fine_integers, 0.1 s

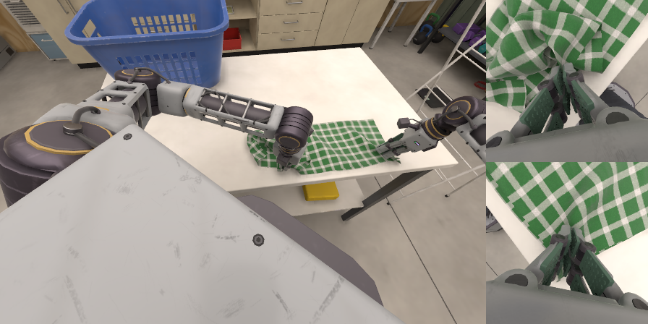R 712 -117 27, 0 30 -95, 100 -4 -1, 2. L 448 139 38, 25 2 -97, 9 -100 0, 3. Camera 82 43 595, 42 33 -85, 61 -79 0
71242,-11663,2749,-20974,-20064,-3139,215,44781,13941,3814,-31022,-1411,-3939,298

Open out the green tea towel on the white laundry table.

71256,-11623,5168,-20972,-20083,-3183,0,44823,13898,6166,-31022,-1411,-3972,561
